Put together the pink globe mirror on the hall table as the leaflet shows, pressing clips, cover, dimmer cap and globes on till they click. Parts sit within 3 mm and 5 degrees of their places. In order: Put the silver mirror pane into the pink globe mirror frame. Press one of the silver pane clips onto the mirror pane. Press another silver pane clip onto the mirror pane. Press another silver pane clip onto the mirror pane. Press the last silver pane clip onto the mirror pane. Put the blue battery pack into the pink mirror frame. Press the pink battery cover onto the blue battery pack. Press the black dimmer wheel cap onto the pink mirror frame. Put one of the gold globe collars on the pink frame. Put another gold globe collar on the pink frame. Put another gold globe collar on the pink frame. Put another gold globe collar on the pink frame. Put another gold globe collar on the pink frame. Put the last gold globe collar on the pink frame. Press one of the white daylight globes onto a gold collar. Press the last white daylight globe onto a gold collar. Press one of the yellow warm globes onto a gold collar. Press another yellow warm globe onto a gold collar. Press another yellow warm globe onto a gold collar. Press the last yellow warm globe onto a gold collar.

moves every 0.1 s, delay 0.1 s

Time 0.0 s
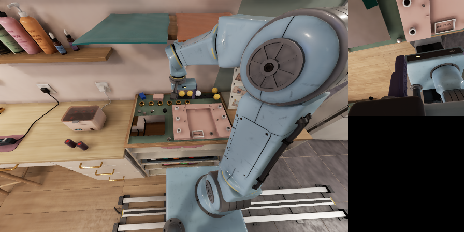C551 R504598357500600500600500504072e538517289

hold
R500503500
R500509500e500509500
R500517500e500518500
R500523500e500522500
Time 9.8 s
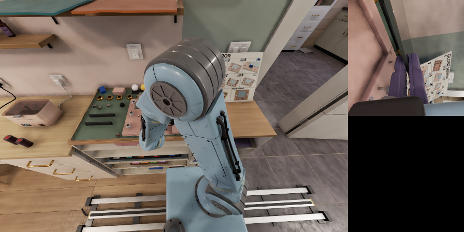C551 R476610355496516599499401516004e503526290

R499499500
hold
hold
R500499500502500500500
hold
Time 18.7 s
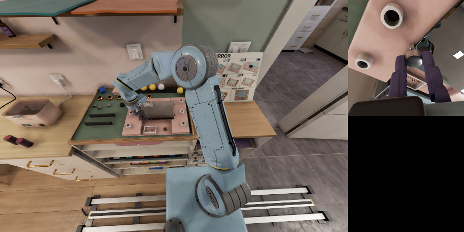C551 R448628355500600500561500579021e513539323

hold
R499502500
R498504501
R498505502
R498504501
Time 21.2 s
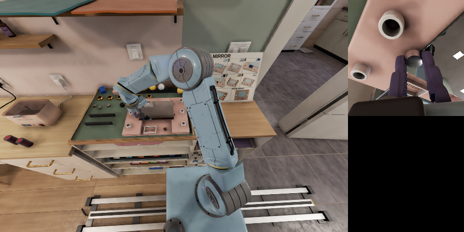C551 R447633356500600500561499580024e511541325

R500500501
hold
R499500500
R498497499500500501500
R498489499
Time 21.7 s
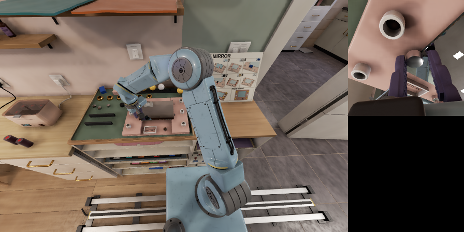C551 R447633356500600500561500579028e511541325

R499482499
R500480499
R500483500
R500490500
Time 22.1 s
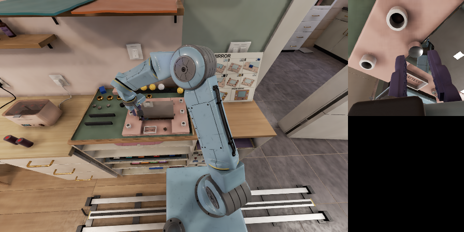C551 R446627355499600500561500580028e512539323

hold
hold
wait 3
R501501500
hold
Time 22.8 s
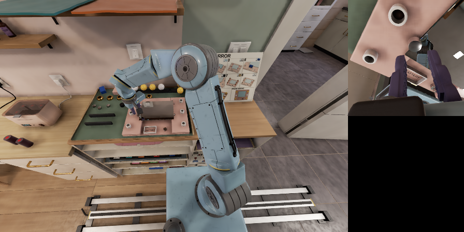C551 R446624355499600500561500580028e513538322

hold
hold
B500503500
B500511500
B500523500
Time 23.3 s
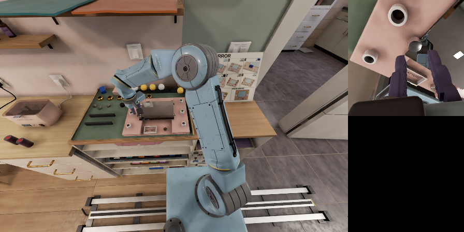C551 R446624355499600500561500579028e513538322

B500534500
B500544500
B500552500
B500557501
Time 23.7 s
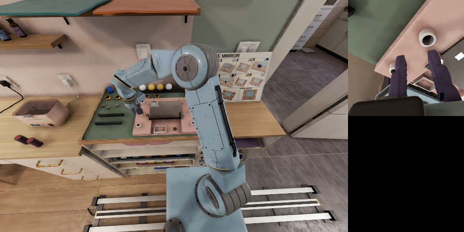C551 R446624355499600500561500580028e515538322

B500560501
B500562500
B500563500
B500560500
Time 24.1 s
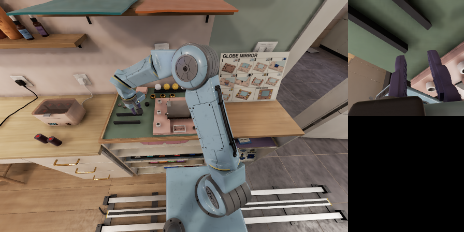C551 R446624355500600500561500579028e516538322

B500555500
B501549500
B501542500
B499532500
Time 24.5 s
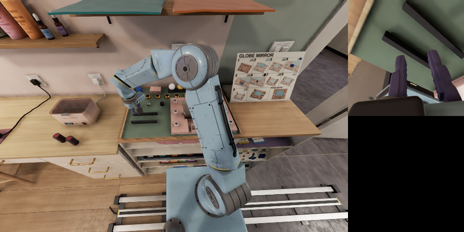C551 R446624355500600500561500579028e515538322

B499522500
B501510500
hold
hold
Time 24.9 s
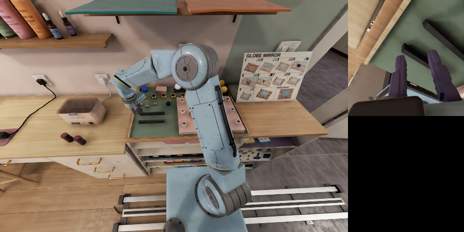C551 R446624355500600500561500579028e513538321

hold
hold
hold
R502490503500500500503
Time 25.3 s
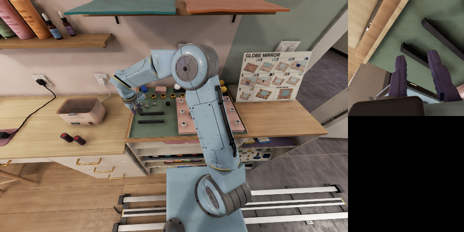C551 R446624355499600500561500579028e513538322

R506482509
R516487522
R525496536
R529502544
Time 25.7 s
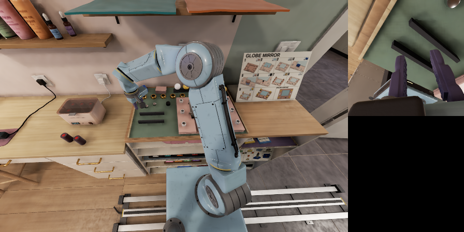C551 R451619362500600500561500580031e515537322

R528507542
R526518538
R522526531500501500500
R514526521
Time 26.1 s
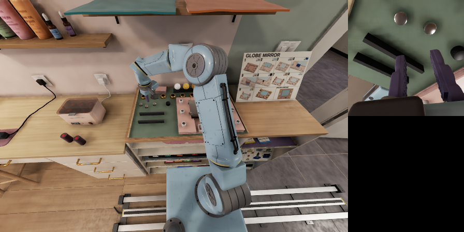C551 R463625379500600500561500579031e521541330

R508521513
R504512506
R502504502
hold
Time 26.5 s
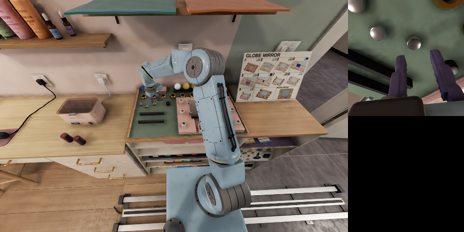C551 R466632384500600500561500579031e522546335

hold
R498509500
R497518501
R497521501
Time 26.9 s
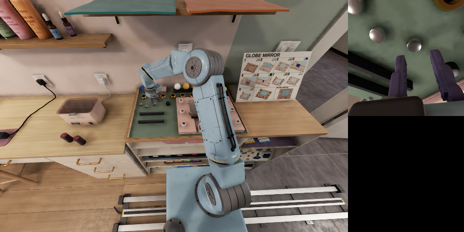C551 R466635385500600500561500579031e521546336

R499517500500500500469
R500510501
R501505502
R501501502
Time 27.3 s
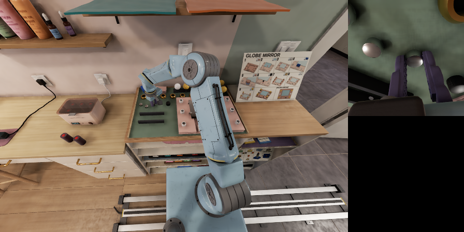C551 R466641385500600500561500579022e520550338

hold
hold
R505488500500502500500
R512475500500505499500
R524468499500511500500e519480486
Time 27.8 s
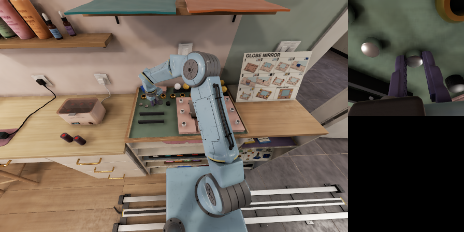C551 R467639385500600500562500578021e521548337

R537469498500518500500e526476482
R549476498500524500500
R553488498499526500500
R556496499499528500500
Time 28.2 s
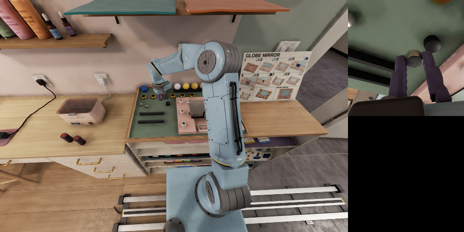C551 R482626385500600501580500560021e530539330

R557500498500528499500
R555503498500526499500
R553505499500523500500
R543506499500517500500
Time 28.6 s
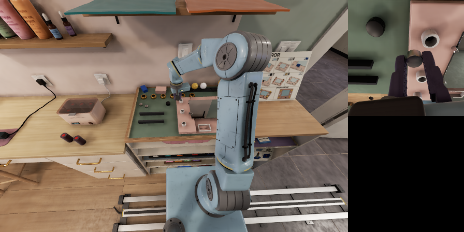C551 R506626384500600500597500523021e540532322

R528506499500510500500
R514504499499505500500
R506501500
R500500500500500499500
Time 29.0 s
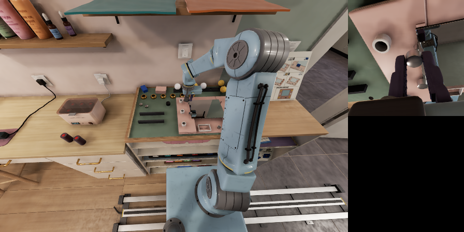C551 R520628383500600500600500504021e545531320

hold
hold
hold
R501502500
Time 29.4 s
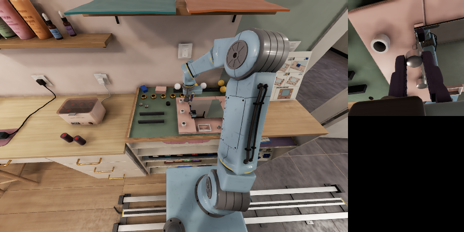C551 R520628383501600500600499504021e545531320

R502505500
R502506500
R501506499
R500505500
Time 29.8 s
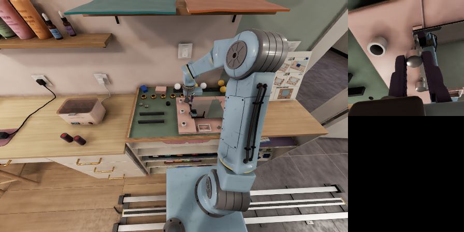C551 R521630383501600500600499504021e545531321

R499505500
R500505500
R500506500
R500506500
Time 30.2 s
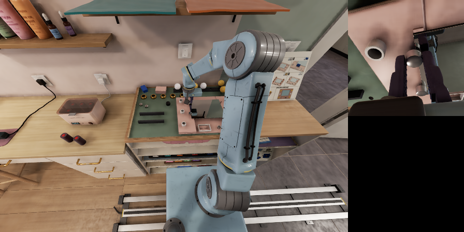C551 R521633383501600500600499504021e545532322

R500504500
R500502500
R500501500
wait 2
R500500500500500500514
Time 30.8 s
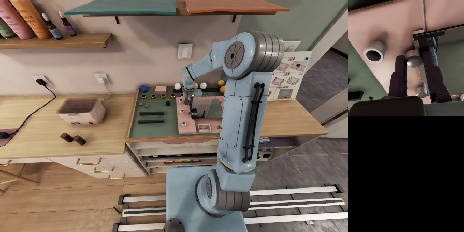C551 R521633383501600500600499504021e545532322

R500500500500500500507
hold
hold
R499500500
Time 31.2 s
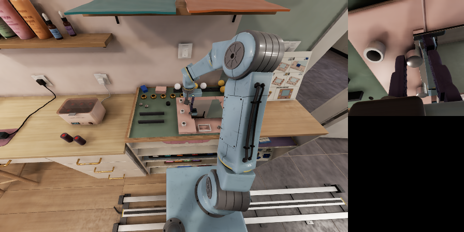C551 R521633383501600500600499504028e545532322

R498500500
R496495500
R493486500
R483483499500499500503
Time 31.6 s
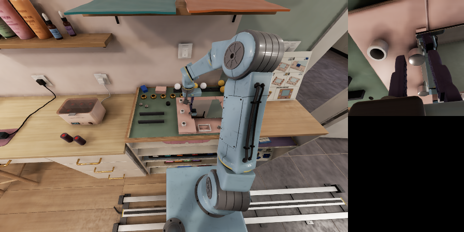C551 R519631383501600500600499504028e544532322

R465490498500497500500
R450498497500496500500
R445500497500496500500
R445500497500496501500e478510511
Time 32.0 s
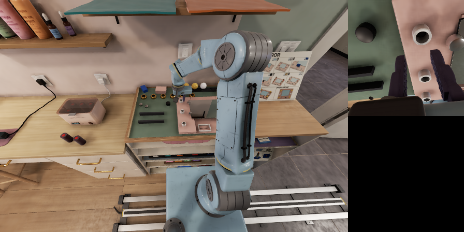C551 R503627382501600500600499509031e538532322

R444500497500496501500
R444501498500496500500
R444501497500496500500
R446503497500496501500
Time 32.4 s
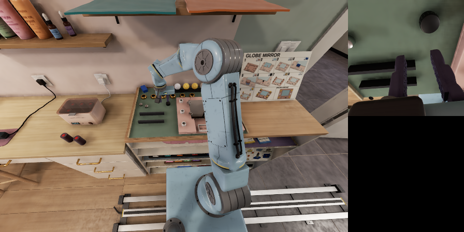C551 R478628381501600500599499515031e527537326

R446504497500496501500
R453507498500496500500
R466510499
R478510499500499501500
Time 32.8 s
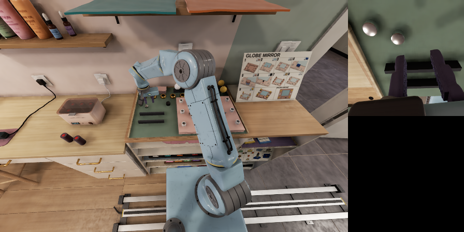C551 R456630380501600500598499521031e513544330

R491505500
hold
hold
hold
hold
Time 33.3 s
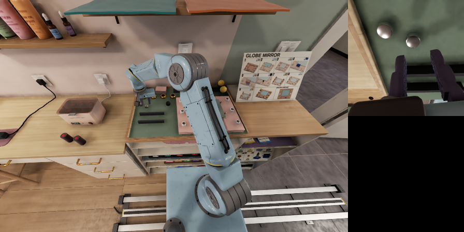C551 R453632380500600500598500521031e509547331

R501500500
hold
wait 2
R499509503
R497517506
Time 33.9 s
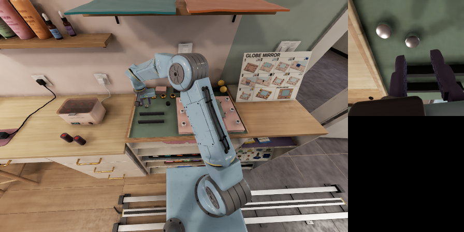C551 R453632380500600500598500521031e509547331

R497520506
R499517502500500500469
R502511501
R503504501
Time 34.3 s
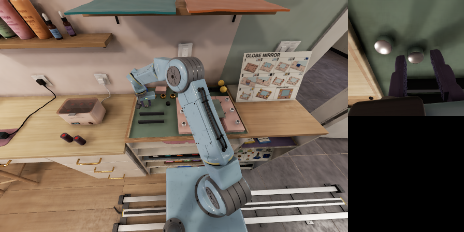C551 R452640382500600500598500521030e507551334

hold
hold
hold
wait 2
R508488500
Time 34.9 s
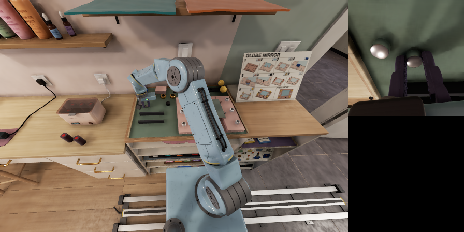C551 R453641382500600500598500521021e508551335

R519476500
R536471501500501500500e529477490
R550474502500502499500e536474488
R559479502500503500500e539475486
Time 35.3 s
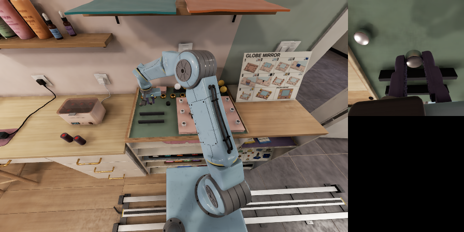C551 R464631382500600500598500520021e515545332

R561486501500503500500
R561493502500502499500
R563495502500502499500
R564497502500503500500
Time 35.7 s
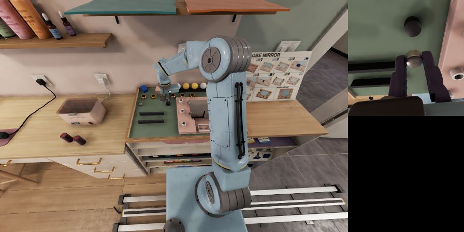C551 R491626383500600500599500516021e531535325

R564498503500503500500
R564499503500503500500
R562500502500503500500
R563501502500503499500
